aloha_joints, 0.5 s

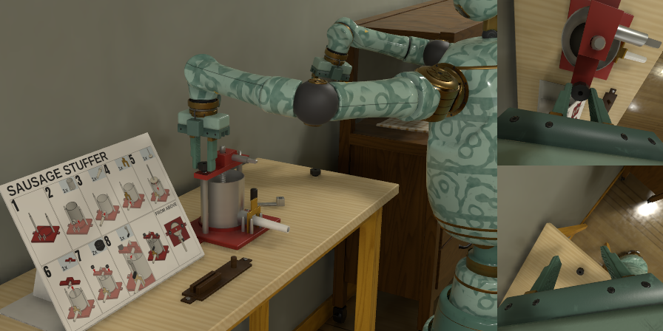R joints 92 11 -71 62 -143 109 38, 629 -51 196, 23 13 -96, -39 -90 -21, 71. L joints 120 82 -109 78 -127 116 -117, 417 601 182, 0 1 -100, -96 -28 0, 30. Torso joints 331. Base. Camera -857 1684 727, 69 -66 -31, -69 -72 0
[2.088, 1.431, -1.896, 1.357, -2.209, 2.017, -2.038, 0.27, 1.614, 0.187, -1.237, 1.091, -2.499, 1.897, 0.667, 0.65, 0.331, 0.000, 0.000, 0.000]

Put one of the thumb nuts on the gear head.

[2.232, 1.419, -2.063, 1.353, -2.160, 1.982, -2.891, 0.18, 1.623, 0.189, -1.245, 1.091, -2.488, 1.896, 0.669, 0.65, 0.329, 0.000, 0.000, 0.000]
